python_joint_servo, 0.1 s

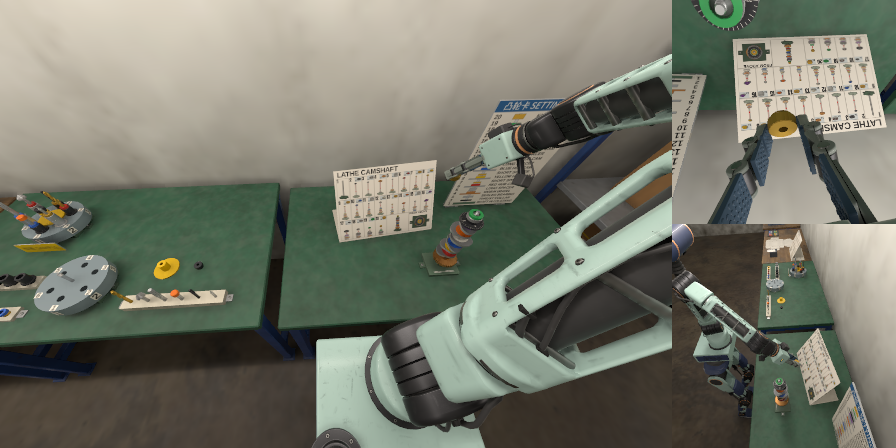R joints 77 18 40 108 26 44 -78, 495 -248 399, 53 19 -83, -36 93 -1, 33. Torso joints 435. Base. Camera -4 131 805, 62 -4 -78, -6 -100 0
arm.servo_j([1.350, 0.319, 0.700, 1.878, 0.455, 0.761, -1.370])
arm.gripper.move(0.033)
torso.move(0.435)
base.move(0.000, 0.000, 0.000)

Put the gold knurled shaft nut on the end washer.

arm.servo_j([1.470, 0.337, 0.694, 1.879, 0.474, 0.858, -1.546])
arm.gripper.move(0.023)
